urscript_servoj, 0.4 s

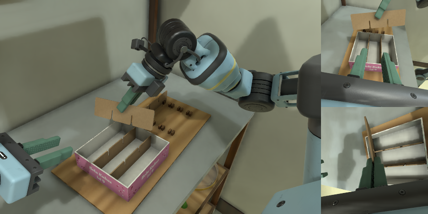R joints 72 4 -47 98 -136 92 55, 516 73 205, 31 47 -82, 21 -88 -42, 2. L joints 46 58 -24 100 122 -65 107, 485 253 209, 19 -91 -38, -98 -16 -11, 28. Torso joints 462. Base. Camera 140 345 559, 54 -58 -61, -70 -71 6
servoj([1.2522, 0.0629, -0.8219, 1.7072, -2.3811, 1.6017, 0.9663]) # right
rq_move(250) # right
servoj([0.8021, 1.0110, -0.4131, 1.7443, 2.1278, -1.1279, 1.8747]) # left
rq_move(190) # left
set_torso([0.462])
set_base([0.000, 0.000, 0.0000])

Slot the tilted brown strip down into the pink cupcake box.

servoj([1.3751, 0.0148, -1.0883, 1.6646, -2.5413, 1.6484, 1.1016]) # right
rq_move(255) # right
servoj([0.8037, 1.0411, -0.4322, 1.7193, 2.1445, -1.1626, 1.9520]) # left
